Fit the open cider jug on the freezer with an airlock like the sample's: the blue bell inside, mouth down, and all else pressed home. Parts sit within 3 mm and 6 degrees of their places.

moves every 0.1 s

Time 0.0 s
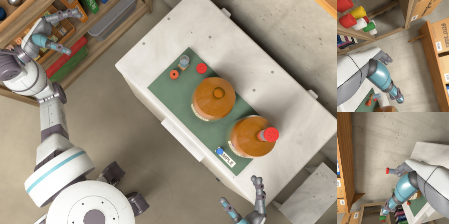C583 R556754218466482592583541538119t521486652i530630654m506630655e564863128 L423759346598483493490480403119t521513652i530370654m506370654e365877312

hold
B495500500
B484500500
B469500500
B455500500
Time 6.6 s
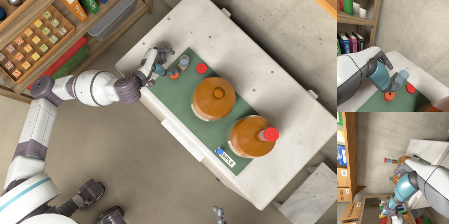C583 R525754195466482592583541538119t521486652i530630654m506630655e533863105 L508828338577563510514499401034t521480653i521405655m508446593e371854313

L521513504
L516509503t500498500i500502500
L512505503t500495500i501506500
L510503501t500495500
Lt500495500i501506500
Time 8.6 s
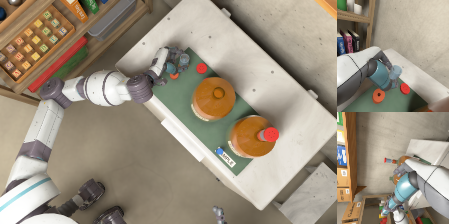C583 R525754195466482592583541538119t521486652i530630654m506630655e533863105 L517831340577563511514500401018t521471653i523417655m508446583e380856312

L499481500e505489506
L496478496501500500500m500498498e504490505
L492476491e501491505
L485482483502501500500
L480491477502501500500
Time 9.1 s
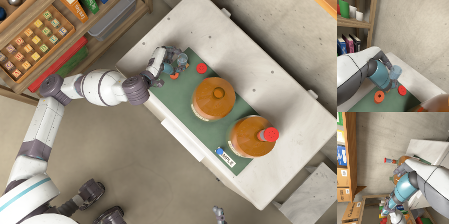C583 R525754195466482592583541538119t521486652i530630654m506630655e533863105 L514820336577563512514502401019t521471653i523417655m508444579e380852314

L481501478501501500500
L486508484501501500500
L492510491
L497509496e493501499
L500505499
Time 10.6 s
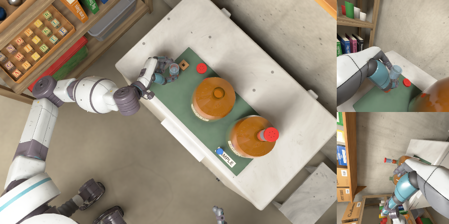C583 R525754195466482592583541538119t521486652i530630654m506630655e533863105 L506825329577562512513503401019t522470654i523417655m508444579e372855313

L500504500
L500504500
L500504500
L500504500
L500503500
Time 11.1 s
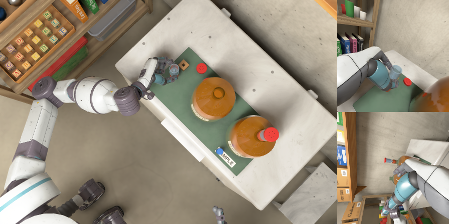C583 R525754195466482592583541538119t521486652i530630654m506630655e533863105 L506827329577562512513503401019t522470654i523417655m508444579e371856312

hold
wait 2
L500504500t503472492i503526492m500500502
L500508500t505457483i507541482
L500510500t507450478i510547477m500500501
L500508500t507450478i510549476m500500499
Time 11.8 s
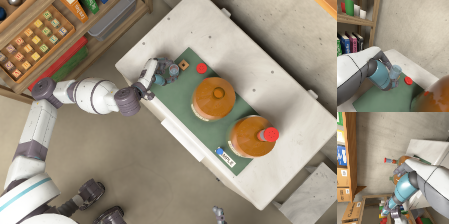C583 R525754195466482592583541538119t521486652i530630654m506630655e533863105 L506830329577562512513503401017t523469653i523417655m508444580e370857312

L500507500e497500500
L501507500t506451478
L501508501
L501511501
L501514501
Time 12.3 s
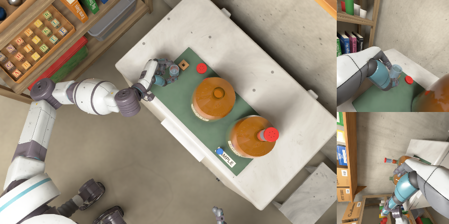C583 R525753194466482592583541538119t521486652i530630654m506630655e533863105 L507832328578562512513504401017t524468653i523417655m508444579e369858311

L502516502
L502518502
L502518502
L503517502
hold
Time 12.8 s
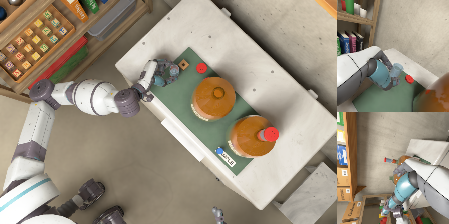C583 R524753194466482592583541538119t521486652i530630654m506630655e533863105 L506833328578561513513505401016t529467653i523417655m508444579e368859310

hold
L502505502t498457483i508545480m500500499
L502494502t497463486i507540484e507493504
L503484501t496469490i505534488e511490506
L502472498t498475493i505528491e515488507
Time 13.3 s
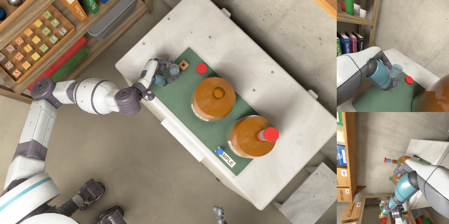C583 R525754195466482592583541538119t521486652i530630654m506630655e533863105 L507832329577562512513504401017t527468653i523416655m508444578e370857312

L504461491t499477494i504526492e524486508
L508454486501500500500t501478494i504524493e531483508
L512453483503502500500t501479495i503522494e534481507
L514453481506503500500t502480495i503521494e532479507
L514454479507504500500t502481495i503520494e531478506
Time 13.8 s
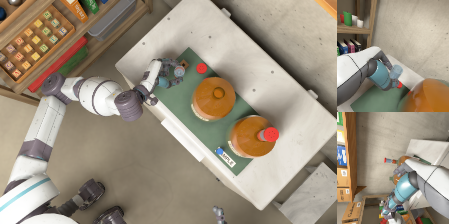C583 R525754195466482592583541538119t521486652i530630654m506630655e533863105 L511809322578562513511507401018t524469653i523417655m508444578e386848316

L514454478508505500500i503519495e530477505
L515455477509506500500e530477504
L516456476509506500500t502482496e529476504
L517456476509506500500e529474503
L518456476510506500500i503518495e529473501
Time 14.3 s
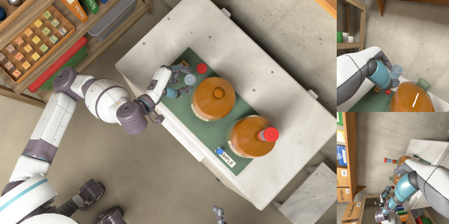C583 R525754195466482592583541538119t521486652i530630654m506630655e533863105 L519784310579560515502523403018t525469653i523417655m508444578e402834318

L519457477509506500500e529473499
L521459477508505499500t502482496e530473497
L524461478508505499500e531473495
L528465479507504499500e531475493
L530475483504503500500e530481491
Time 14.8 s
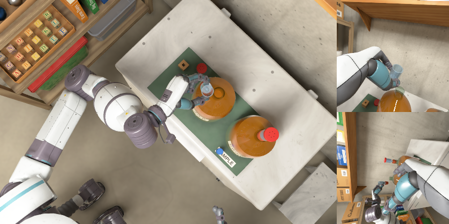C583 R525754195466482592583541538119t521486652i530630654m506630655e533863105 L531762297580557517492539408019t527469653i523417655m508444578e420819316

L530488487502502500500e526489490
L524503492e516500492
L515512496e506507495
L507514498e500510498
L502512499e497508500
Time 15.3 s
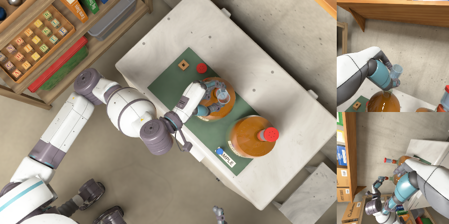C583 R525754195466482592583541538119t521486652i530630654m506630655e533863105 L543760292581557517490541409019t527469653i523417655m508444578e427818312

L500506500t502482496i502517496
hold
hold
hold
hold
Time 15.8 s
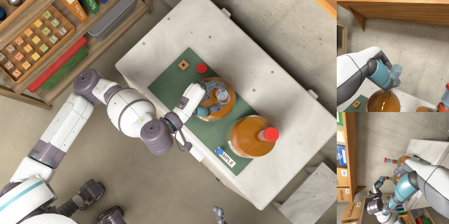C583 R525754195466482592583541538119t521486652i530630654m506630655e533863105 L543762292581556517490541409018t528469653i523416655m508444578e427819312

L499501499501500500500
L498503498502500501500
L499505499
L500505499
L500504498
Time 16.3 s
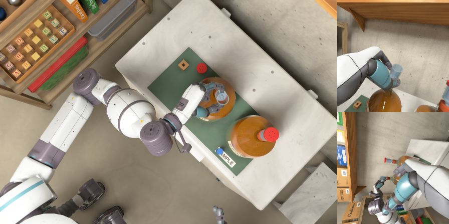C583 R525754195466482592583541538119t521486652i530630654m506630655e533863105 L543764291580557518490543410018t528469653i523416655m508444578e426820312

L500502497
L500501497499500500500
L500500498497500500500
L500500503491500501500
L501499509486500502500
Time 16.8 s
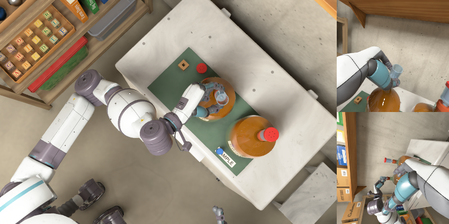C583 R525754195466482592583541538119t521486652i530630654m506630655e533863105 L543764291580558515490537408018t527469653i523416655m508444578e428820311

L501500512483500502500
L501501512483500502500
L501502512484500501500
L501503511486500501500t503482495e505501497
L501503507491500501500e502499499
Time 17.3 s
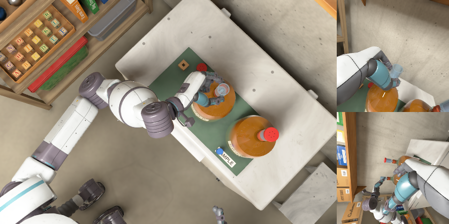C583 R525754195466482592583541538119t521486652i530630654m506630655e533863105 L543766297578562496489507401018t528468653i523416655m508444578e431822309

hold
hold
hold
L500502500t503471491i505530490m500500502
L500505501t505455481i509545480
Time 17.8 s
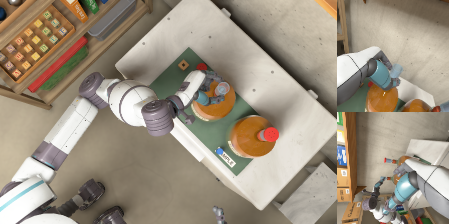C583 R525754195466482592583541538119t521486652i530630654m506630655e533863105 L543766297578562495489506401017t529468653i523416655m508444579e431822309

L500506501t505451478i510549476m500500501
L501506500t504451477i510550475
L501507499m500500499
L501510499
L502512500t502453478i511551475
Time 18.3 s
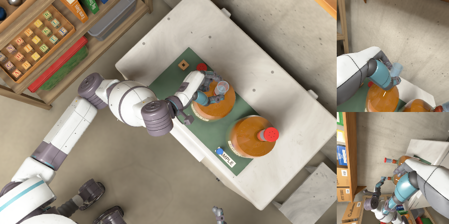C583 R525753194466482592583541538119t521486652i530630654m506630655e533863105 L543768297579562496489507401015t532465652i523415655m508444579e430824309

L503514500
L504516500t496454479i510553474
L504517500
hold
hold
hold
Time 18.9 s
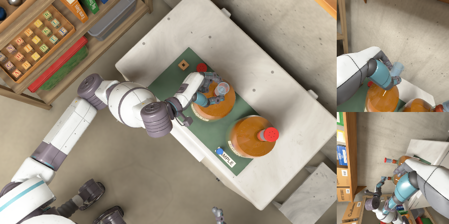C583 R524753194466482592583541538119t521486652i530630654m506630655e533863105 L543769297579561496489507401015t534465652i523414655m508444579e429826309

L503505502t496475492i504529491
L503496502t500499500i500501500
L502496502t501500500i500499500
L501497501t501499499i500498500
hold
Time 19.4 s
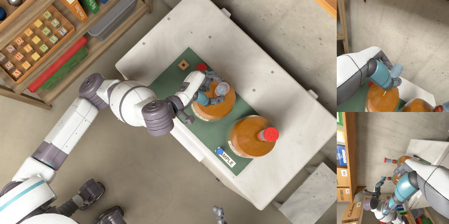C583 R525754195466482592583541538119t521486652i530630654m506630655e533863105 L543768297578563495489506401020t533469653i523413655m508444579e431824308

Lt501498499i500499500
Lt501503500i500495500m500500501
Lt495508500i499493499m500501506
Lt491509501i499495500m500500507
L498500500t488502501i499503500m500501512
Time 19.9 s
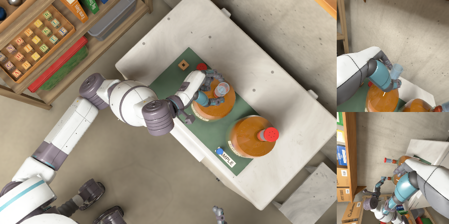C583 R525754195466482592583541538119t521486652i530630654m506630655e533863105 L543768297578562495489506401027t530474653i522407654m508445583e431824308

L492500500t494489499i501511499m500501507e494498504
L485499500t497498500i500501500m500500506
L476500498t499500500i500500501
L471505494i499498501
L475513485500499500500t500501500i500501500
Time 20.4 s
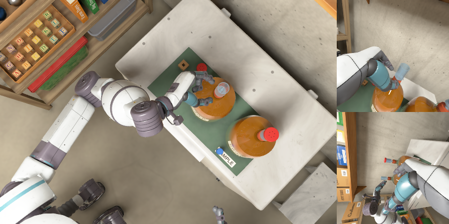C583 R525754195466482592583541538119t521486652i530630654m506630655e533863105 L534768296578562495489506401024t521473653i522410655m509446593e426826311

L485523475e495514498
L496530467499499501500e503516493
L504534464499498502500e510517489
L508536463499498502500e513518486
L508537464498498501500e512520485
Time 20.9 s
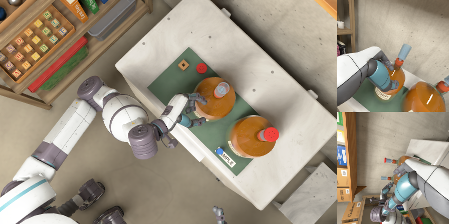C583 R525754195466482592583541538119t521486652i530630654m506630655e533863105 L531784280578563497492505400024t521473653i522411655m509445593e427835307

L507537466498498501500e511521484
L508538467499498501500e511521484
L508539468499498501500e509520484
L507540468498498501500e505515489
L507540470499498501500e502507494
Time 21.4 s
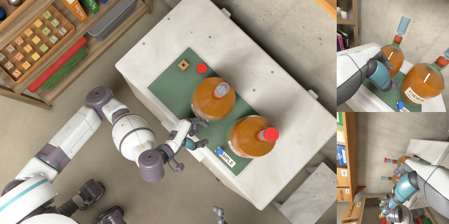C583 R525754195466482592583541538119t521486652i530630654m506630655e533863105 L535805262578563498497502400024t521473653i522411655m509445593e432846299

L508541472499498501500e502506495
L510542474e503512491
L512543477499499501500e503518487
L513541482e502519487
L514536487e499517489
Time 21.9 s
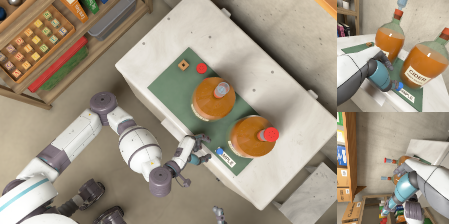C583 R525754195466482592583541538119t521486652i530630654m506630655e533863105 L540827248577564500500501400024t521473653i522411655m509445593e433853294

L513527493e499513492
L509518498e498508496
L505510500e498504499
hold
hold
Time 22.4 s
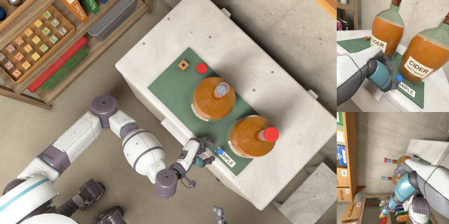C583 R525754195466482592583541538119t521486652i530630654m506630655e533863105 L545836246577564500499500400024t521473653i522411655m509445593e432857291

hold
L507503500
L514507500
L517511499
L516512499t500499500i500503500
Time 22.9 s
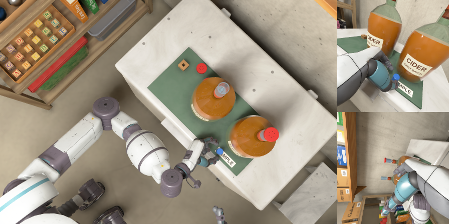C583 R525754195466482592583541538119t521486652i530630654m506630655e533863105 L550840246577564500499500400024t521473653i522411655m509445593e434858290

L513510500t500495500i500506500
L509508500e502500499
L504505500t500496500i501506500
L501501500t500496500i501506500
Li501506500
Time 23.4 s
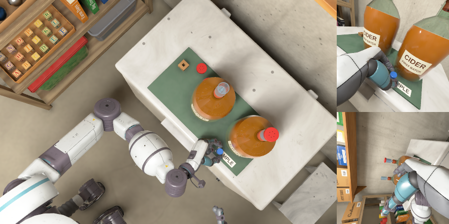C583 R525754195466482592583541538119t521486652i530630654m506630655e533863105 L554842246577564500499500400013t522467653i523421655m509445593e435858288

Lt500496500i501506500
Lt500499500i500503500
Lt500497499i500503499m500500499
Lt501494498i501506497m500500496
Lt501491498i502509497
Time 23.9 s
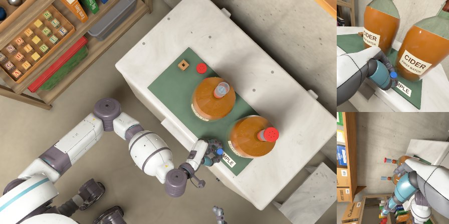C583 R525754195466482592583541538119t521486652i530630654m506630655e533863105 L554842246577564500499500400011t522466653i524424654m509445591e435858289

Li501508498m500500496
Lm500500496
Lm500500496
Lm500500496
L500499500
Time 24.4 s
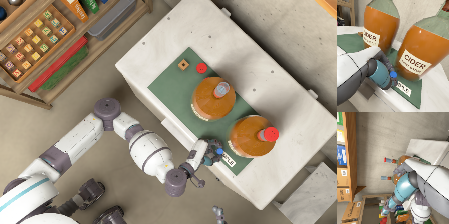C583 R525754195466482592583541538119t521486652i530630654m506630655e533863105 L554842246577564500499500400010t522465653i524424655m509445585e435858289

L500494500m500500496
L500487501
L499477502m500500496e507489502
L497468504e509483505
L495458507t500492498i501508498m500499498e510479507
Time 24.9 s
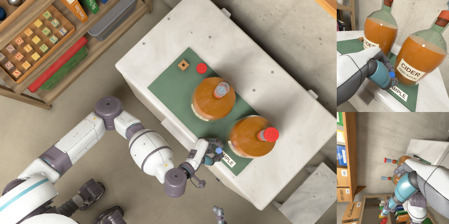C583 R525754195466482592583541538119t521486652i530630654m506630655e533863105 L553831247577564500499500400008t522464653i524425654m509445580e438854290

L493453509t500495499i501505499e509477508
L492450511500501500500t500497500i500502500m500500501e508474509
L491450512m500501503e507474510
L490451514500502501500m500501503e506473510
L490451514500502501500t501496499i501505499m500500503e505473510
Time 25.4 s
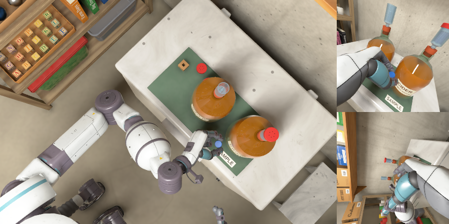C583 R525754195466482592583541538119t521486652i530630654m506630655e533863105 L548807253576564498497500400008t521464653i524424655m509445581e442840294

L490451514499502500500e503467512
L490451515e498458518
L489451516500502500500e494454520
L489451516e494457517
L490452517500502501500e490455518
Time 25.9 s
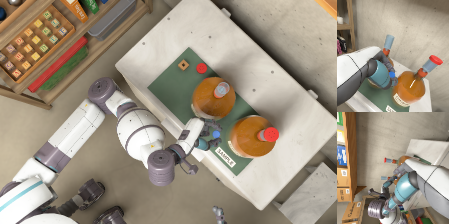C583 R525754195466482592583541538119t521486652i530630654m506630655e533863105 L542778262576565495494500400008t522464653i524425655m509445583e441818303

L492451519500503501500e481445522
L492451522t500495499i500505499e473439524
L493453524499502500500t501494499i501506498e467437522
L495456527t501493499i501507498m500500499e464438518
L498458531t501492499i501508498m500500497e467449513
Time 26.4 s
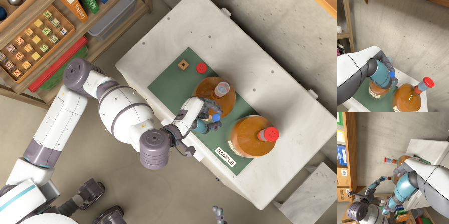C583 R525754195466482592583541538119t521486652i530630654m506630655e533863105 L539753275575566493491500400008t522463653i524426655m509445583e427786314

L503466537500501499500t501491498i501508498e479472507
L508474542t501490497i501509497m500499497e488489504
L510487542e493499503
L509495536t501491498e494502503
L506507524e494508504
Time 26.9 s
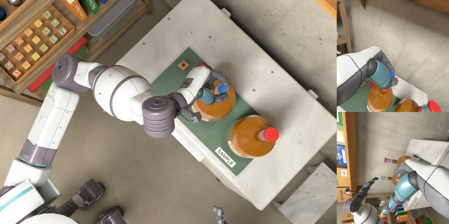C583 R525754195466482592583541538119t521486652i530630654m506630655e533863105 L543743295575566492490499401008t522463653i524426655m509444579e420778317

L504513513e494509504
L502513506t501492498i501507498
L501509502t501495499i501505499
L500506500t501496499i501504499m500501502
Lm500501503
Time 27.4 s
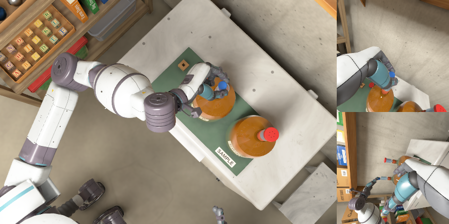C583 R525754195466482592583541538119t521486652i530630654m506630655e533863105 L544748297575565492490500401008t522463653i524425655m509445580e418782318

Lm500501503
Li500504499
L501500500500500501500
L502501500500500504500
L504501500501500507500
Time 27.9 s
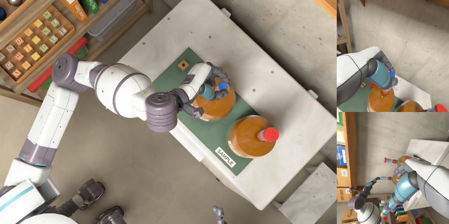C583 R525754195466482592583541538119t521486652i530630654m506630655e533863105 L545749297573568492490500401008t522463653i524425655m509445582e419781318

L505501500501500509500
L505502500501500509500
L505502500501500509500
L504502500501500508500
L502500500501500505500m500500501
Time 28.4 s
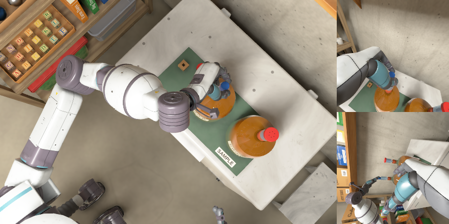C583 R525754195466482592583541538119t521486652i530630654m506630655e533863105 L547750297561579494490500401008t522463653i524425655m509445582e424775314

hold
L500500500
hold
L500501500
L500505500
L500509500
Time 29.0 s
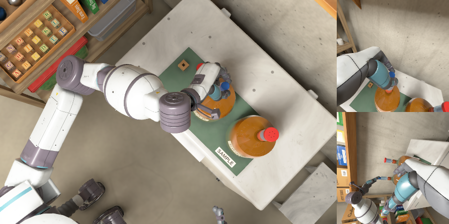C583 R525754194466482592583541538119t521486652i530630654m506630655e533863105 L547751297561579494490500401008t522463653i524425655m509445583e425775314

L500509500
L500506500
L500503500
hold
hold
hold
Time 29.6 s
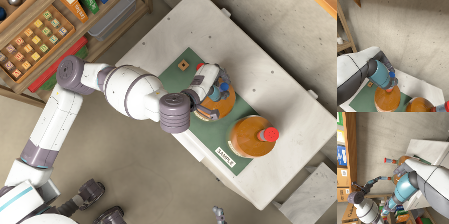C583 R525754195466482592583541538119t521486652i530630654m506630655e533863105 L547754297561579494490500401008t522463653i524425655m509445583e424777314

Lt500501501i499496501m500500501
Lt500517503i499482503m500500503
Lt499535502i498460501m500499504
Lt500542498i498453496m500498505
Li499468496m500500507
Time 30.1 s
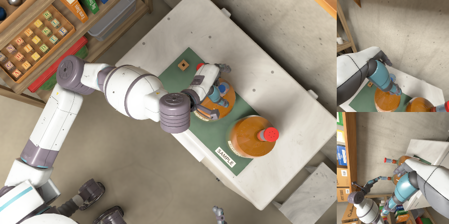C583 R525754195466482592583541538119t521486652i530630654m506630655e533863105 L547754297561579494490500401060t521495656i521386657m509444588e424777314

Lt500516497i500484496
Lt500509498m500501503
hold
hold
hold
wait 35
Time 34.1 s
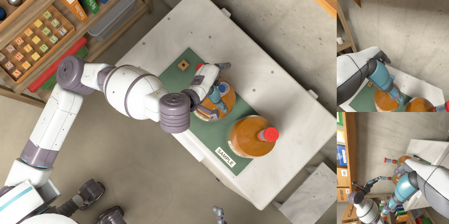C583 R525754195466482592583541538119t521486652i530630654m506630655e533863105 L547754297561579494490500401085t521514652i521372653m509445593e424777314

hold
hold
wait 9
L500493497500500503500t500497501i500502501
Re500501500 L500487491500500506500e507479492
L498486479501500510500e506463488
